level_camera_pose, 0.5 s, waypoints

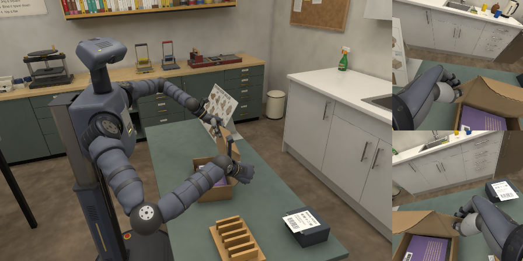R 148 671 875, -8 67 74, 98 20 -8, 0, tips 15 37 124, 21 49 125, 4 51 125, -13 52 122, -27 49 109. L 91 665 1184, 27 72 -64, -81 -19 -55, 0, tips 16 -41 124, 20 -54 125, 4 -53 125, -13 -51 122, -27 -50 109. Base. Camera 1664, -3 47 88, 100 6 0
R537668469492567574598520492000t500500500i500500500m500500500r500500500l500500500 L523666546527572436419481445000t500500500i500500500m500500500r500500500l500500500 B500500500

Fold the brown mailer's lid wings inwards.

R534667469507570571594520472000t502518493i499489496m500495498r501498498 L523666546530573438421482441000t502478491i500509496m501505498r500503499l500499500
